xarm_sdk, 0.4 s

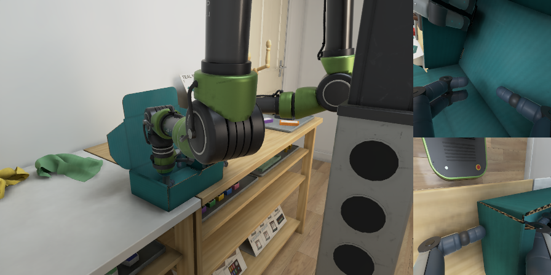R 354 -121 6, 2 43 -90, 1 90 43, 3, tips 0 -4 120, 12 16 130, -12 16 130. L 431 -16 25, 31 -60 -74, -33 66 -68, 42, tips 0 30 129, 12 -29 131, -12 -29 130. Base. Camera -162 576 436, 58 -75 -32, -79 -61 -1
right.set_servo_cartesian([354.1, -121.5, 5.7, 154.5, 0.7, 179.0])
right.set_gripper_position(20)
right.move_thumb(0.0, -3.8, 119.9)
right.move_index(11.5, 16.4, 130.0)
right.move_middle(-11.5, 16.3, 129.9)
left.set_servo_cartesian([431.2, -15.8, 24.7, -137.5, 0.4, -153.2])
left.set_gripper_position(283)
left.move_thumb(0.0, 30.3, 129.3)
left.move_index(11.5, -28.8, 130.7)
left.move_middle(-11.5, -28.8, 130.4)
base.move(0.0, 0.0, 0.0)

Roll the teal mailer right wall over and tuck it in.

right.set_servo_cartesian([352.3, -121.8, -10.9, 154.3, 0.1, 179.0])
right.set_gripper_position(0)
right.move_thumb(0.0, -1.5, 122.3)
right.move_index(11.5, 3.7, 124.8)
right.move_middle(-11.5, 4.0, 124.4)
left.set_servo_cartesian([428.4, -13.7, 14.1, -137.1, 0.0, -153.4])
left.set_gripper_position(400)
left.move_thumb(0.0, 53.6, 133.3)
left.move_index(11.5, -29.1, 130.8)
left.move_middle(-11.5, -28.9, 130.3)
base.move(0.1, 0.1, 0.0)
